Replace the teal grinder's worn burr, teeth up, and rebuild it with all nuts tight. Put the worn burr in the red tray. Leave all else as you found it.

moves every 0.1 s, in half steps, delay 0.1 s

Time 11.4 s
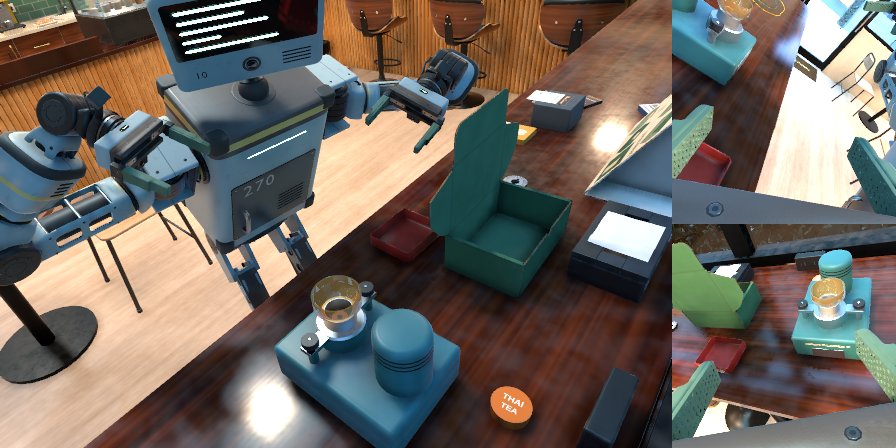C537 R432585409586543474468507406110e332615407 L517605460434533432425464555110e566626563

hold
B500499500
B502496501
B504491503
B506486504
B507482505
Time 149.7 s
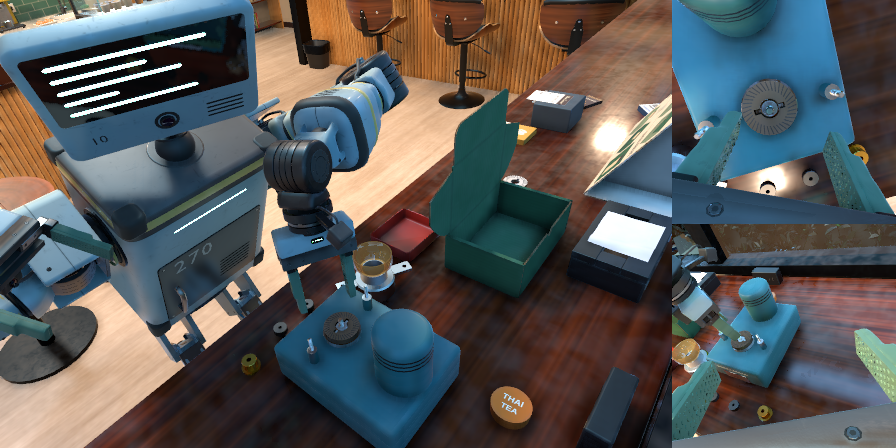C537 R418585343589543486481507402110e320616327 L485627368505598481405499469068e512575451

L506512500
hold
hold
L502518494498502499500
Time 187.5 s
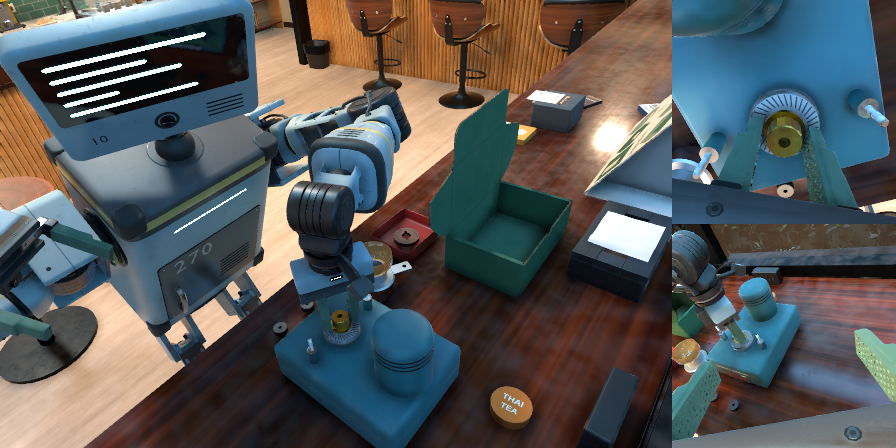C537 R418585342589543486481507402110e320616327 L487637368500600500412500453033e511585441

L500498500500390500500
L498498499500390500500
L498500499500390500500
L500500500500390500500
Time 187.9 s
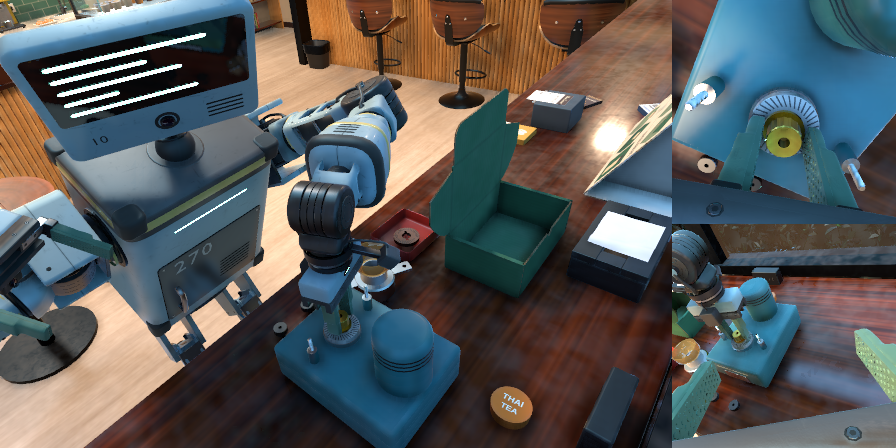C537 R418585342589543485481507402110e320616327 L486637368500600500475500403033e509580442

L500500500499390502500
L500500500499398502500
L500500500500436500500
L500498500500478500500
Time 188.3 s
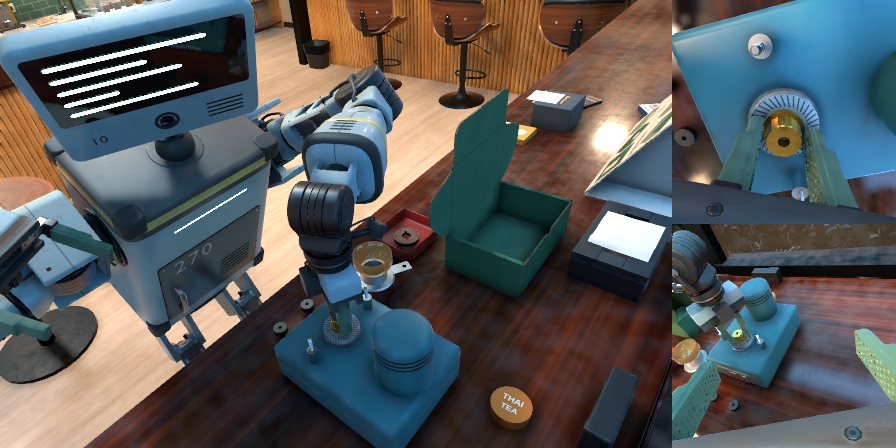C537 R418585343589543485481507402110e320616327 L487637368500600500549500413033e507576442

L500500500
hold
L500500500500500500487
L500500500
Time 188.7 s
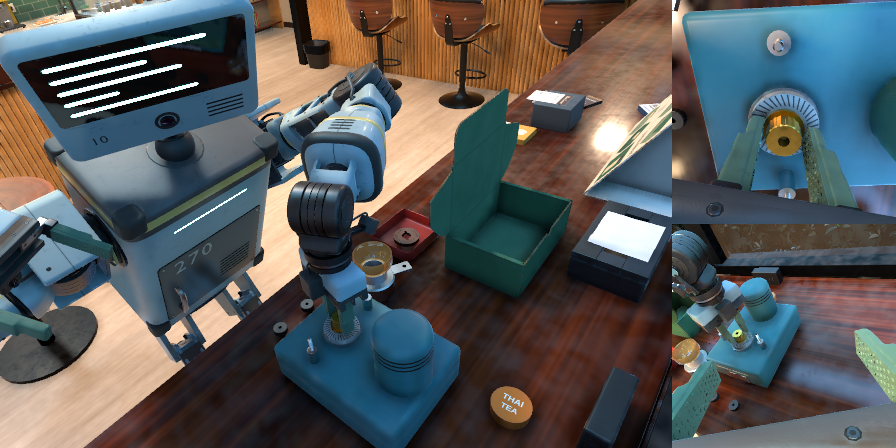C537 R418585342589543486481507402110e320616327 L487637368500600500553500415030e507576442

hold
hold
L500500500500508500493
L500500500500546500504
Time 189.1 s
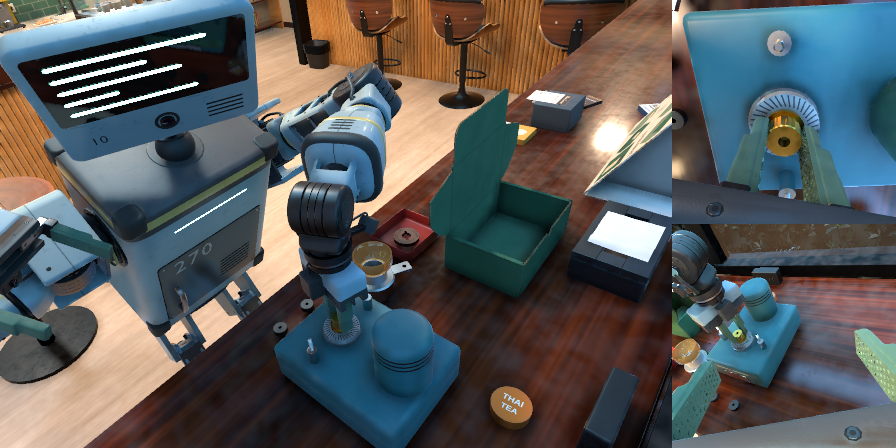C537 R418585343589543486481507402110e320616327 L486637368500600500551500414026e507576442

L500500500500586500500e507512498
L500500500501606498500
L500500500501610498500
L502500501500610500500
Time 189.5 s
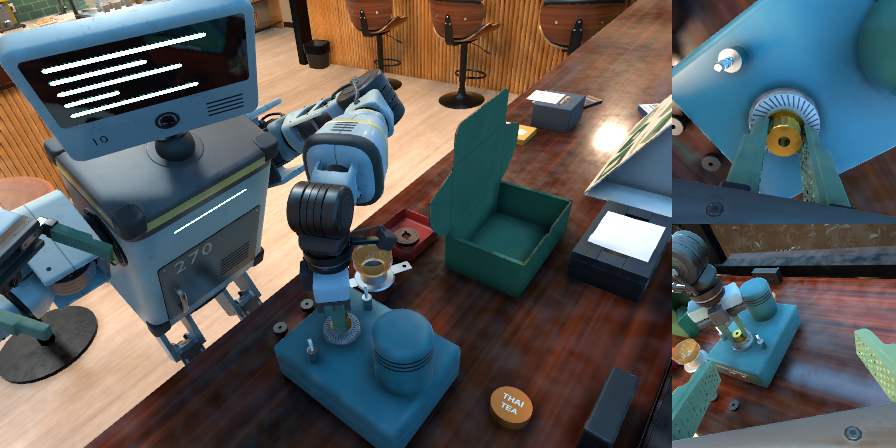C537 R418585342589543485481507402110e320616327 L486637368500600500481500402026e509580442

L501500498500610500500
L501500498500610500500
L501500498500610500500
L501500498498610499500
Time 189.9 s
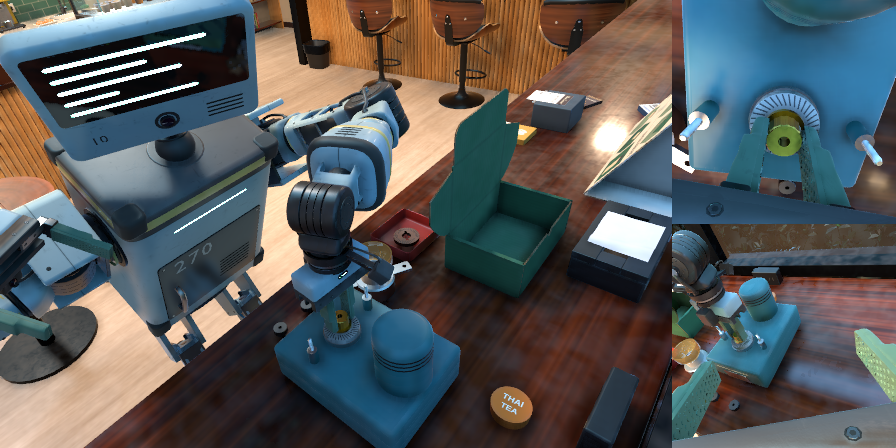C537 R418585343589543486481507402110e320616327 L486637368500600500415500448026e511585441

L501500498498610499500
L501500498500610500500e504510501
L501502498500610500500
L501502498500610500500
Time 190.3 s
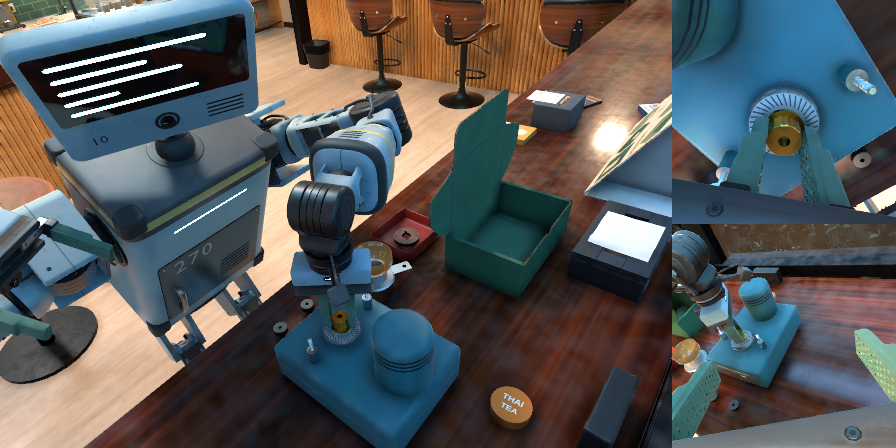C537 R418585343589543485481507402110e320616327 L486637368500600500404500528026e512588440

L501502498500610500500
L500502500498610499500
L500502500498612499500
L500502500501612498500
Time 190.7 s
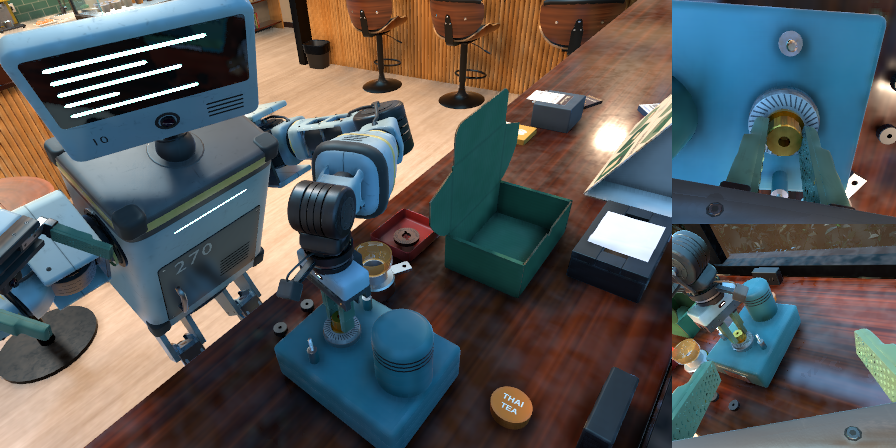C537 R418585342589543485481507402110e320616327 L487637368499600500456500590026e513592440

L500502500501610498500
L500502500500610500500
L500502500500610500500e501506498
L500502500498610499500
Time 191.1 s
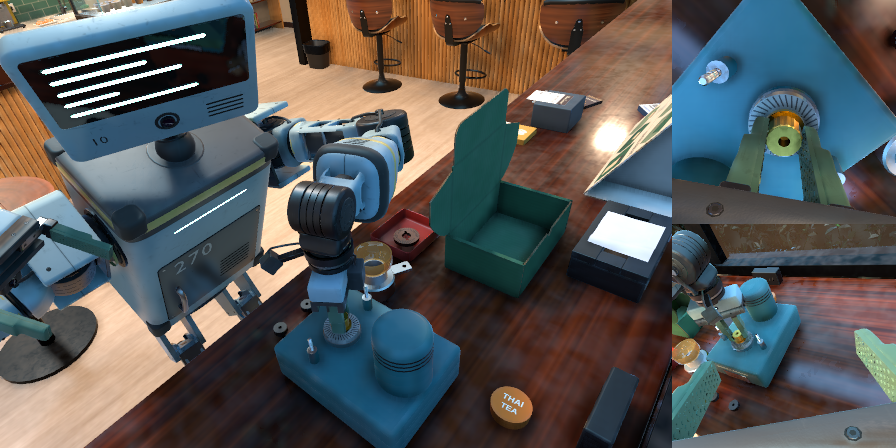C537 R418585342589543486481507402110e320616327 L487637368500600500537500593026e513595439

L500502500498610499500
L500502500500612500500
L500502500500604500500
L500502500500564500500
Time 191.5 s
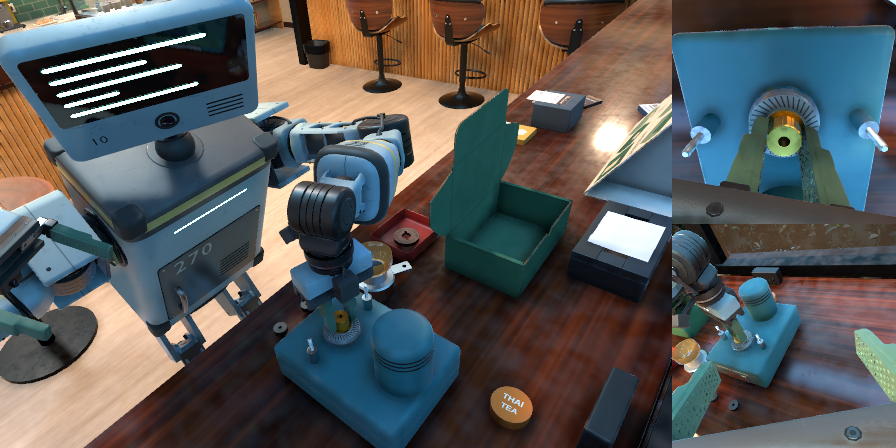C537 R418585342589543486481507402110e320616327 L486637368500600500593500537026e514598438

L502502501500522500500
hold
hold
L502502501500500500510
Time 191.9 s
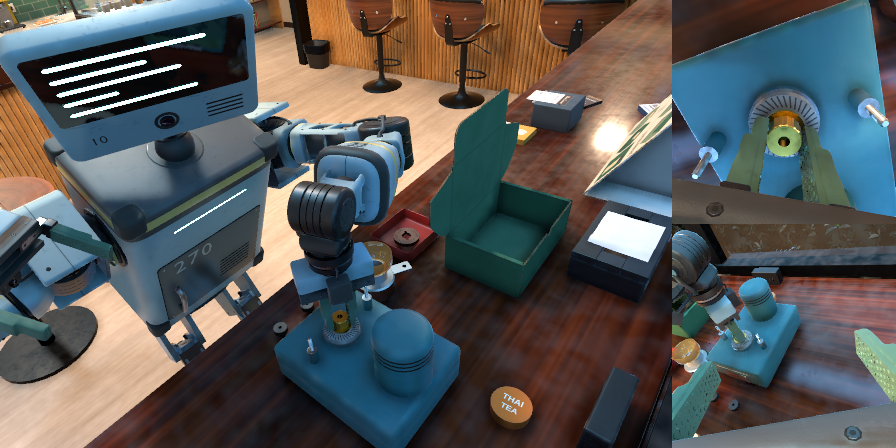C537 R417585342589543486481507402110e320616327 L486637368500600500596500528026e514598438

L502502501500500500507
hold
hold
L498498499500492500500
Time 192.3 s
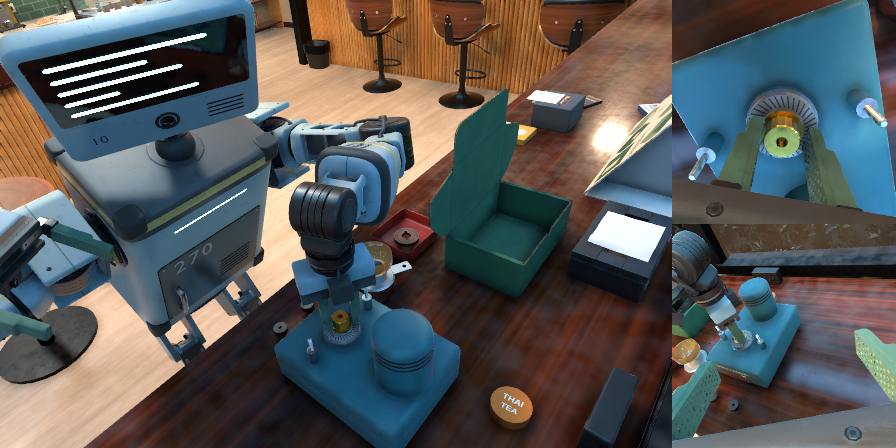C537 R418585342589543486481507402110e320616327 L487638368500600500596500527033e514598438

L498498499500454500500
L500500500500414500500
L500500500500394500500
L500500500500390500500e499486504
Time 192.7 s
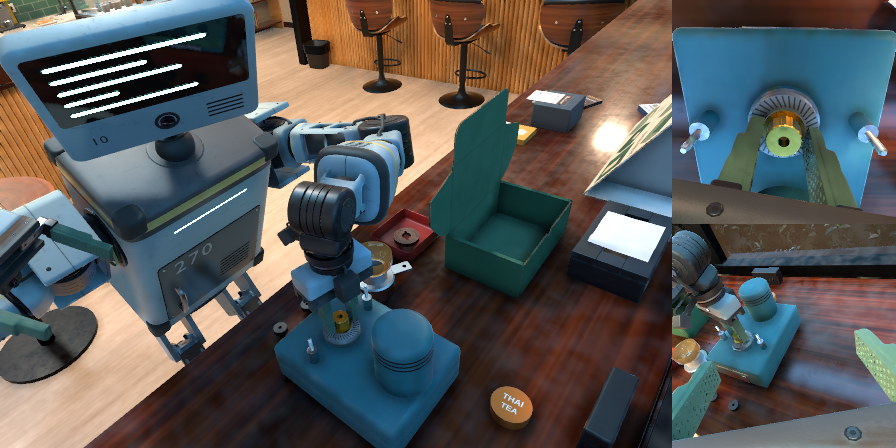C537 R418585342589543485481507402110e320616327 L487637368500600500568500573033e514597439

L500500500500390500500
L500500500500390500500
L500500500499390502500
L500500500499390502500e496482505
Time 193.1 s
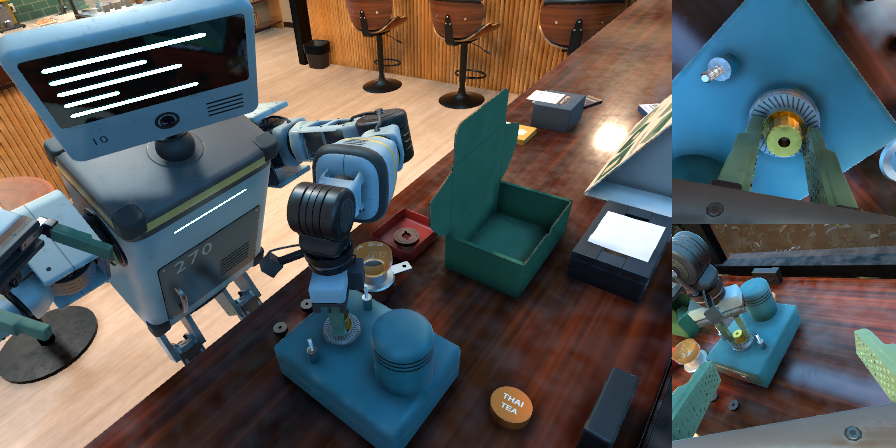C537 R418585342589543485481507402110e320616327 L487637368500600500492500600033e513594439

L500500500500390500500
L500498500500388500500
L500500500500390500500
L500500500500390500500
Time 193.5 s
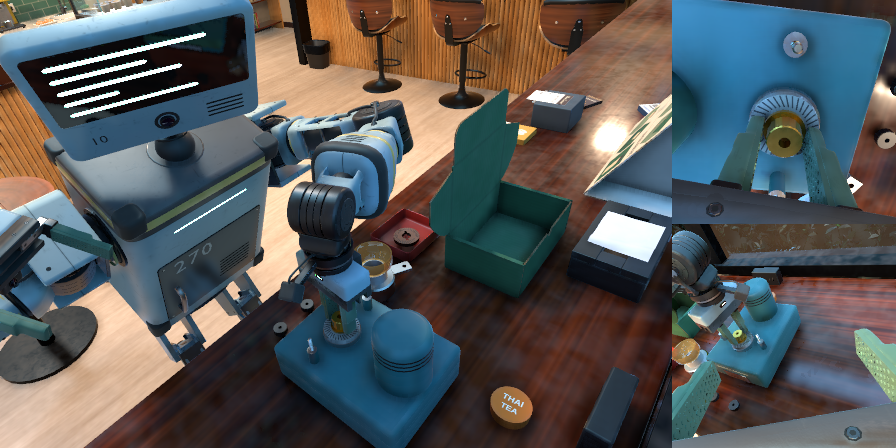C537 R418585342589543486481507402110e320616327 L487637368500600500421500561033e513591440

L500500500500390500500
L500498500500390500500
L500500500500390500500e494478506
L498500499499390502500
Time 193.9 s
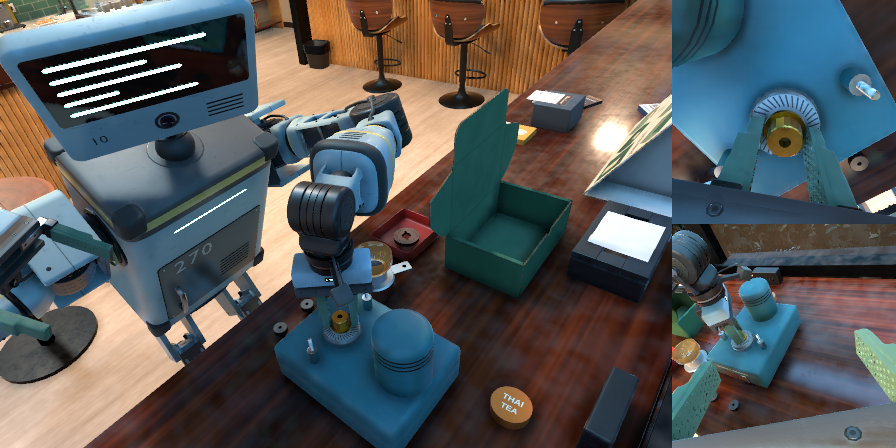C537 R418585342589543486481507402110e320616327 L487638368500600500402500482033e512587441

L498500499500390500500
L500500500500390500500
L500500500500390500500
L500500500500390500500
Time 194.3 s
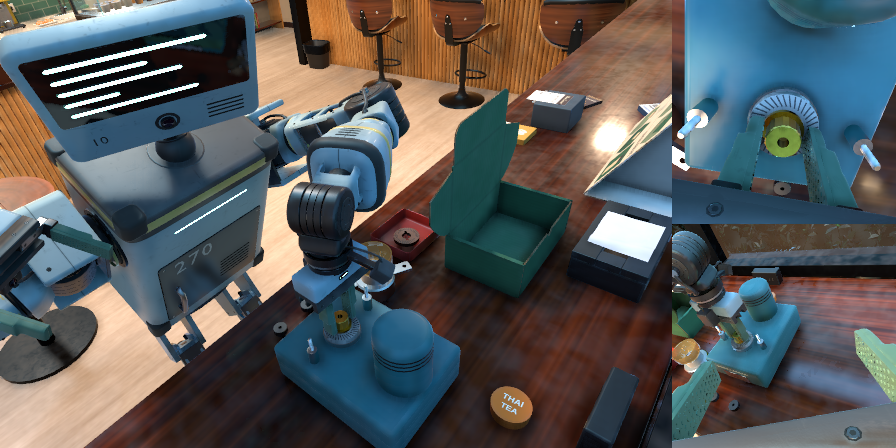C537 R418585342589543486481507402110e319615327 L487638368500600500447500415033e510583441

L500498500500390500500e488474505
L500500500499390502500
L500498500499390502500
L500500500500398500500
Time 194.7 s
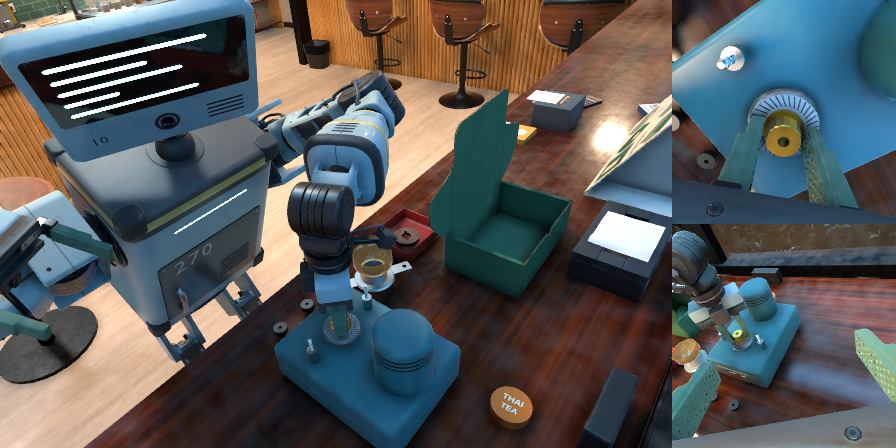C537 R418585342589543486481507402110e320616327 L486637368500600500527500404033e508578442

L500500500500436500500
L500500500500476500500
hold
hold
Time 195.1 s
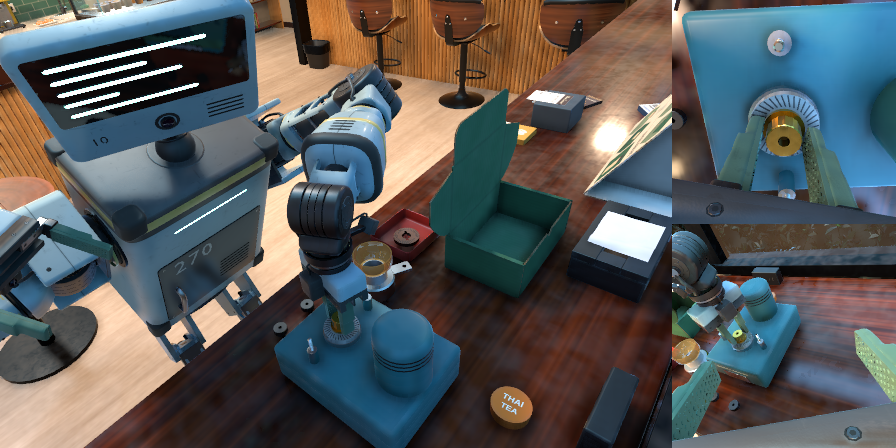C537 R418585342589543486481507402110e320616327 L487637368500600500553500416033e507576442

L500500500500502500482
hold
hold
hold
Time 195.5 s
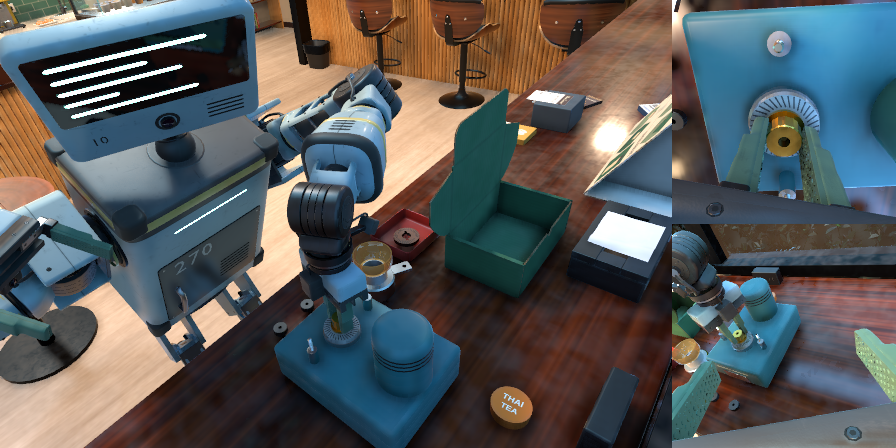C537 R418585343589543486481507402110e320616327 L487637368500600500553500415026e507577442

L500500500500504500500
L500500500500528500500
L500500500500558500500
L500500500500582500500
L500500500500594500500
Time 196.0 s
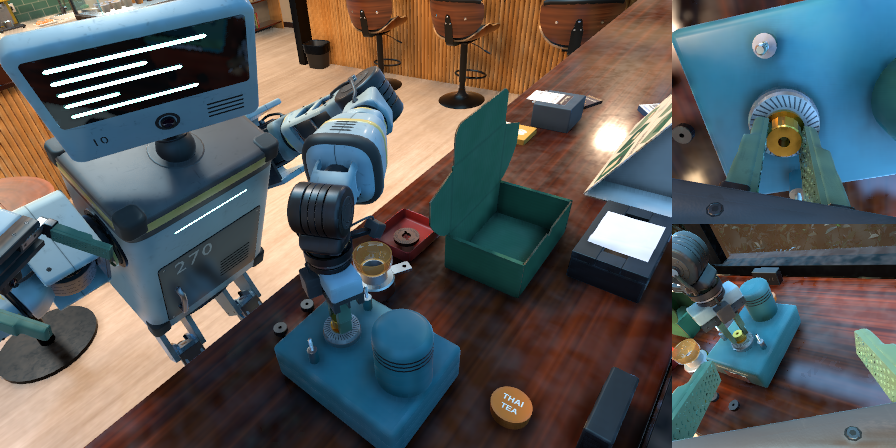C537 R418585342589543486481507402110e320616327 L487637368500600500525500403026e508579442

L500500500500600500500e507514498
L500500500501602498500
L500500500501602498500
L500500500500602500500
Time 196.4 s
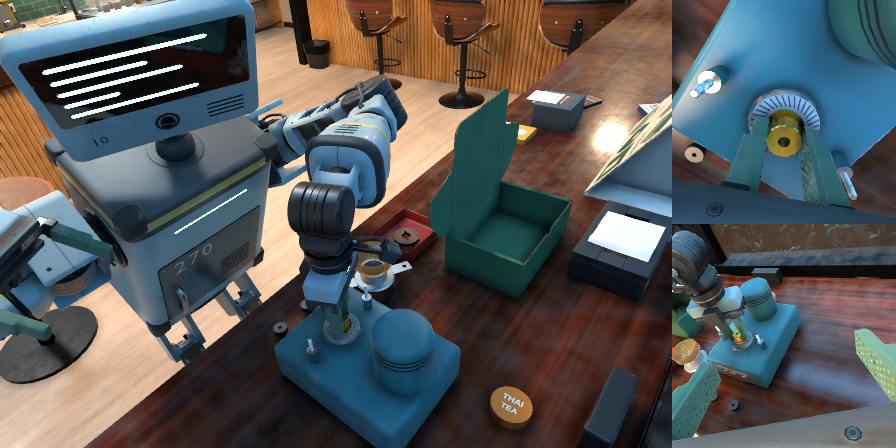C537 R418585342589543485481507402110e320616327 L486637368500600500452500412026e510583441

L500500500500604500500
L500500500500604500500
L500500500500602500500
L500500500498602499500
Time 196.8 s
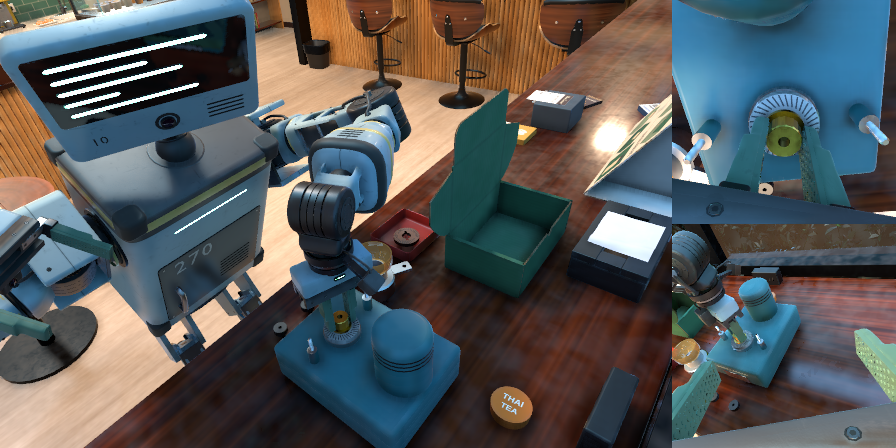C537 R418585342589543486481507402110e320616327 L486637368500600500404500471026e512587441

L500502500498602499500e504510499
L500502500500602500500
L500502500501602498500
L500502500499602498500
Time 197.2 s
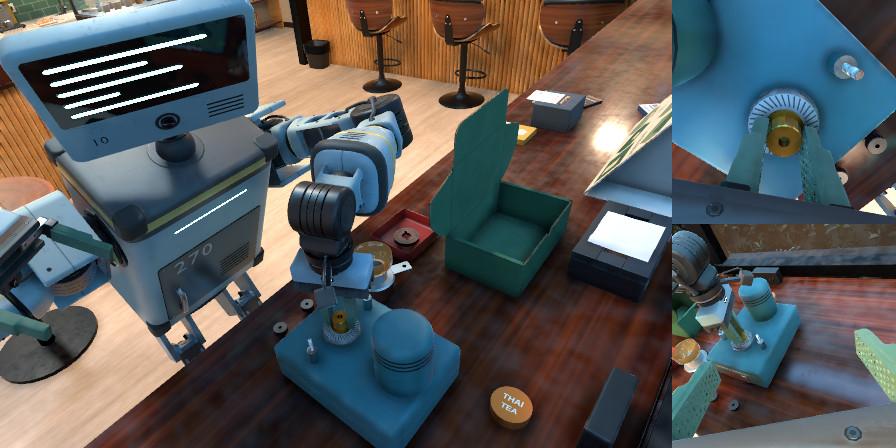C537 R418585343589543486481507402110e319615327 L486637368500600500411500546026e513590440

L500502500498602499500
L500502500500598500500
L500502500500576500500
L500502500500554500500
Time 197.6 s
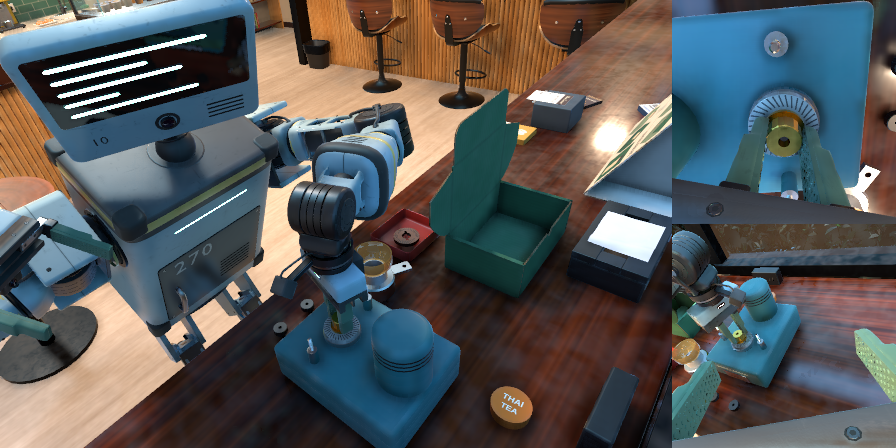C537 R418585342589543486481507402110e319615327 L486637368500600500464500593026e513593439

L500502500498542499500
L500502500498540499500
L500502500500538500500
L500502500500538500500
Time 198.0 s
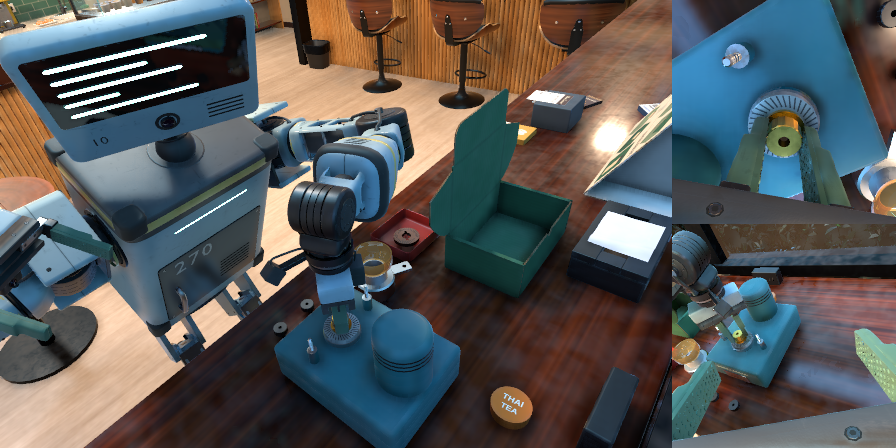C537 R418585342589543486481507402110e319615327 L486637368500600500497500600026e514595439

L500502500498540499500
L500502500498540499500
L500502500500538500500e499496502
L500502500500538500500
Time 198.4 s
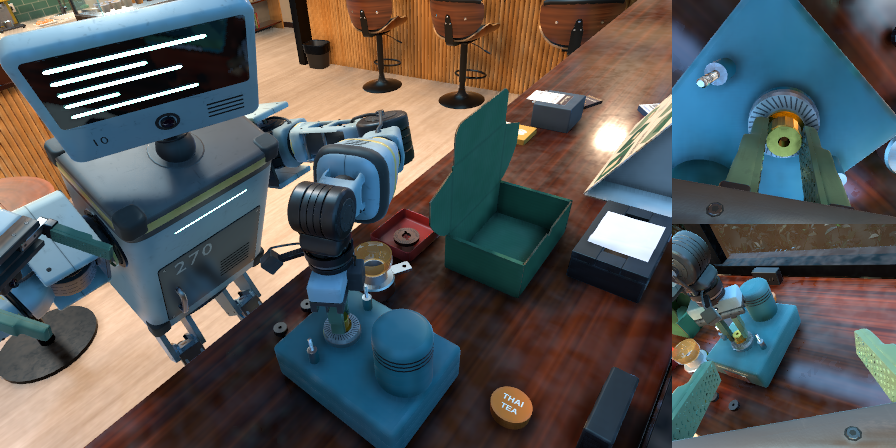C537 R418585342589543486481507402110e320616327 L486637368500600500526500597026e514595439

L500502500498538499500
L500502500498540499500
L500502500500540500500
L500502500500540500500
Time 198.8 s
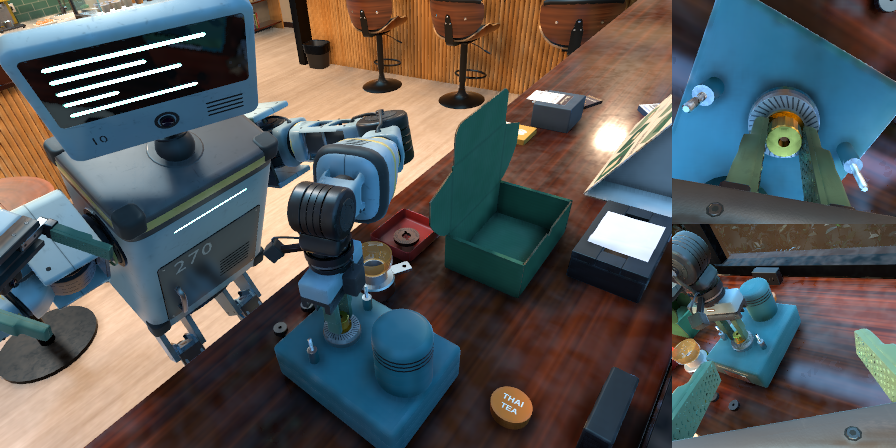C537 R418585342589543486481507402110e320616326 L486637368500600500553500585026e514596439

L500502500500540500500
L500502500500538500500
L500502500500530500500
L500502500500520500500
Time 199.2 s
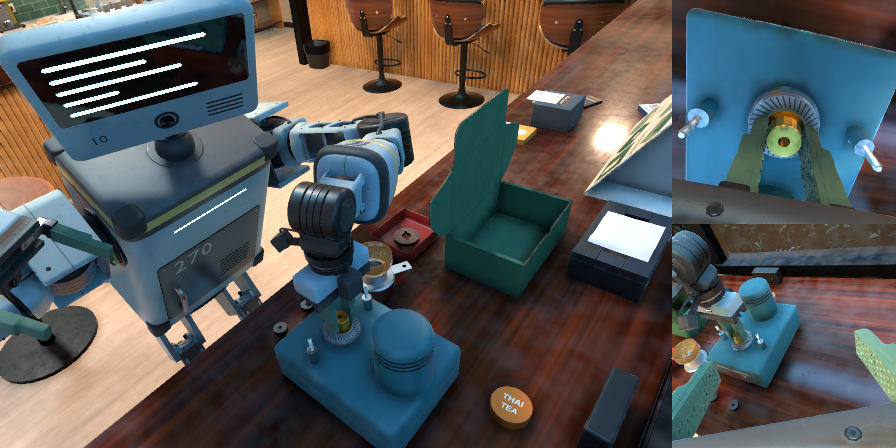C537 R418585342589543486481507402110e320616326 L486637368500600500574500567026e514597439

L500502500500514500500
L500502500500514500500
L500502500500514500500
L500500500500516500500
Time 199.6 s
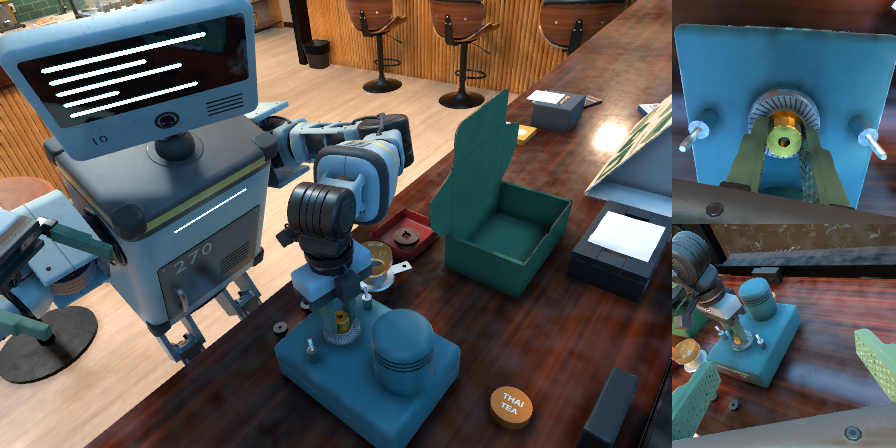C537 R418585342589543486481507402110e320616327 L486638368500600500581500559026e514597438

L500502500500526500500
L500502500500534500500
L500500500500500500500
hold
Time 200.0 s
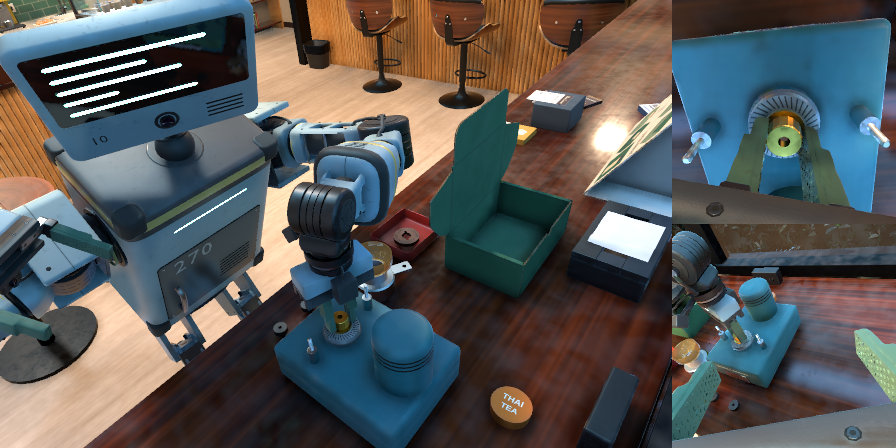C537 R418585342589543485481507402110e320616327 L486638368500600500589500545026e514597438

hold
hold
hold
L500500500500498500540
L500500500500498500540
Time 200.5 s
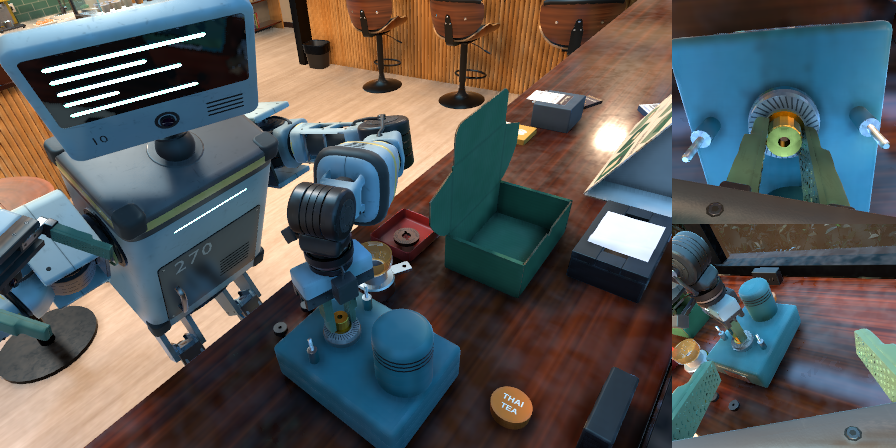C537 R418585342589543485481507402110e320616327 L486638368500600500587500550030e514597438

L500500500500498500540
L500500500500498500539
hold
hold
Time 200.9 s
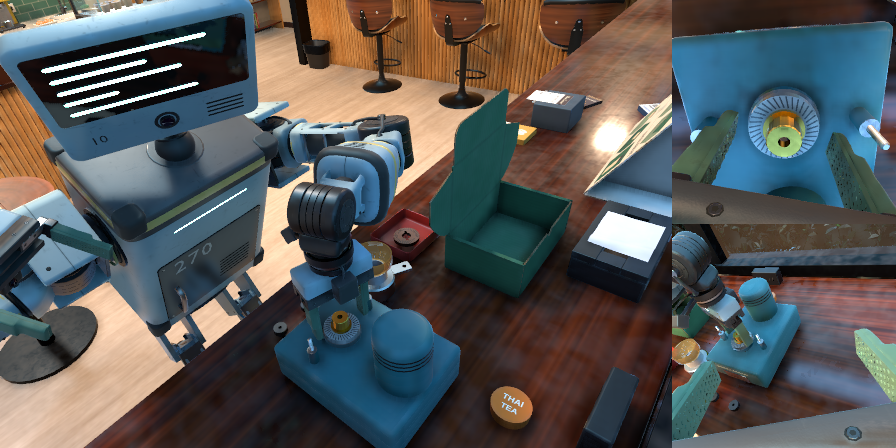C537 R418585342589543485481507402110e320616327 L486638368500600500586500551083e514597438

hold
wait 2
L498490501498498499500
L491474503496494499500
L481468507492488500500
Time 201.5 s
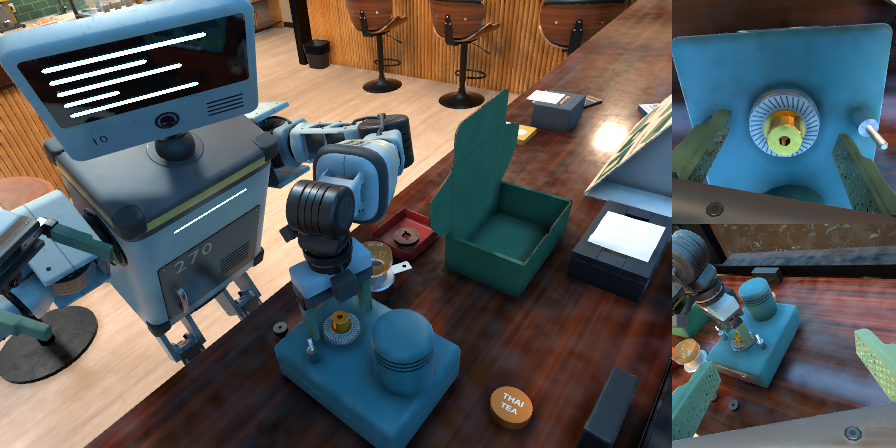C537 R418585342589543486481507402110e320616327 L486635368500600499585500553083e514596439

L473474513484480499500
L472480517477474499500
L475482520477472499500
L479484521477470501500
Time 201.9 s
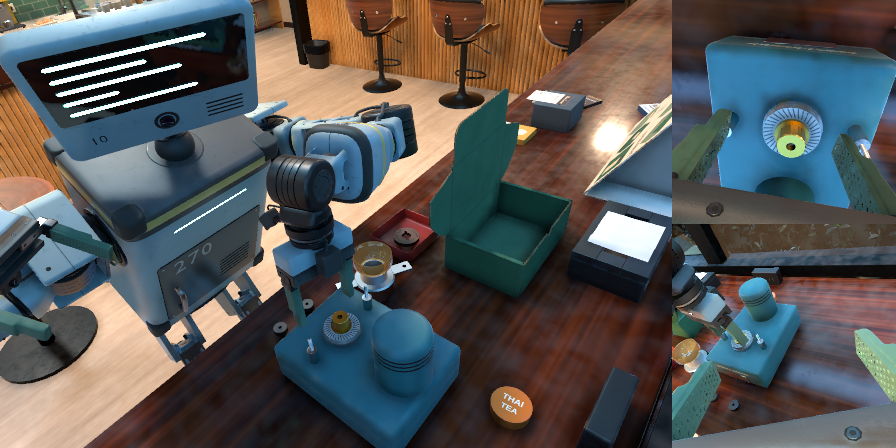C537 R418585343589543486481507402110e320616326 L480630371503599485574508566083e517593444

L483486522478470504500
L489488524480472504500
L492488525480470504500
L494488527484468505500
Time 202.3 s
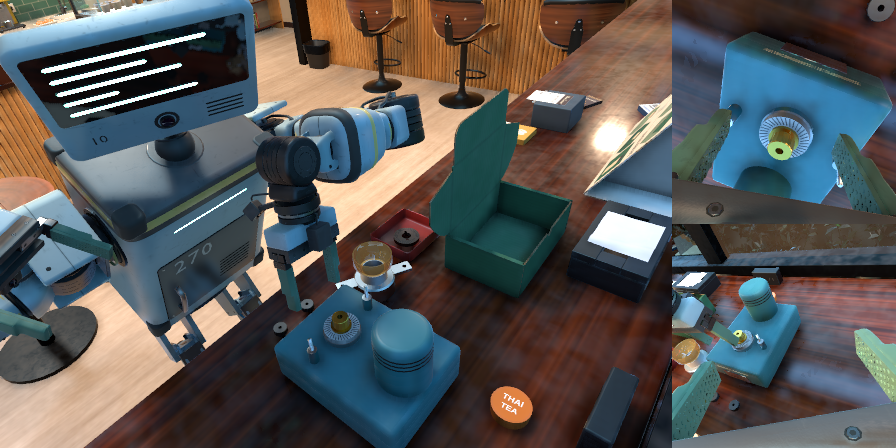C537 R418585342589543486481507402110e320616326 L477627376506595469557522579083e521592452

L496490528486468506500
L498492529487468509500
L499492531489468509500e510490530
L501494532491468510500e511490533
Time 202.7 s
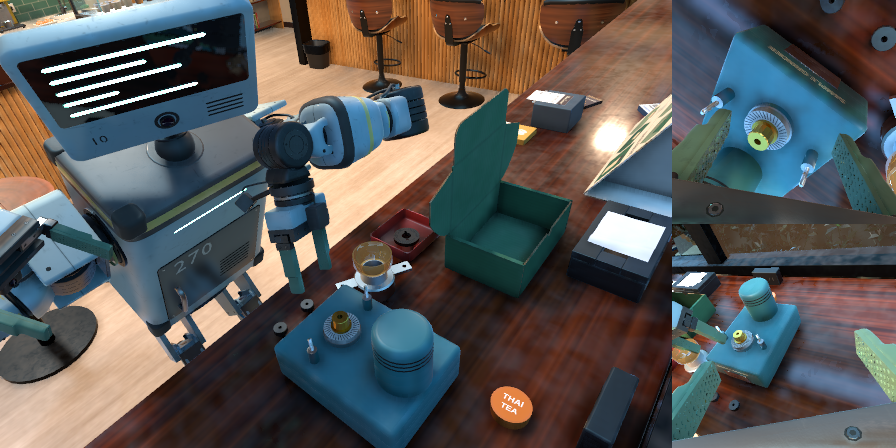C537 R418585342589543486481507402110e320616326 L477625383509592462535533588083e524590459

L503494532494466513500e510492530
L505496531496466513500
L508496530497466511500
L507498531498466512500
